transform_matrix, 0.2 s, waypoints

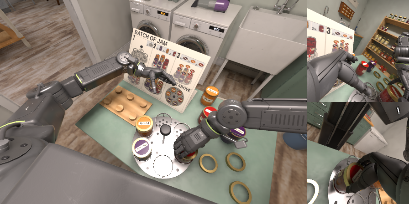R 278 -58 119, 0 3 -100, -70 71 3, 65, tips 12 -2 105, 18 75 106, 3 77 106, -10 74 103, -23 74 92. L 482 87 191, -61 -71 -35, -75 66 -1, 81, tips 12 11 103, 18 -85 105, 3 -89 106, -11 -91 102, -23 -88 86. Base. Camera 123 22 601, 54 17 -82, 30 -95 0
right matrix: -0.711 -0.703 -0.002 0.278 -0.703 0.710 0.034 -0.058 -0.023 0.025 -0.999 0.119; gripper: 0.065; thumb: 0.012 -0.002 0.105; index: 0.018 0.075 0.106; middle: 0.003 0.077 0.106; ring: -0.010 0.074 0.103; little: -0.023 0.074 0.092
left matrix: -0.232 -0.754 -0.615 0.482 -0.256 0.657 -0.709 0.087 0.938 -0.007 -0.346 0.191; gripper: 0.081; thumb: 0.012 0.011 0.103; index: 0.018 -0.085 0.105; middle: 0.003 -0.089 0.106; ring: -0.011 -0.091 0.102; little: -0.023 -0.088 0.086
base: 0.000 0.000 0.000

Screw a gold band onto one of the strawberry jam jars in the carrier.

right matrix: -0.711 -0.703 0.000 0.278 -0.703 0.711 0.034 -0.058 -0.024 0.024 -0.999 0.106; gripper: 0.050; thumb: 0.012 0.040 0.100; index: 0.016 0.052 0.104; middle: 0.005 0.061 0.103; ring: -0.010 0.066 0.103; little: -0.023 0.075 0.091
left matrix: -0.232 -0.754 -0.615 0.482 -0.255 0.657 -0.709 0.087 0.939 -0.008 -0.345 0.191; index: 0.018 -0.089 0.104; ring: -0.011 -0.090 0.102; little: -0.024 -0.088 0.086
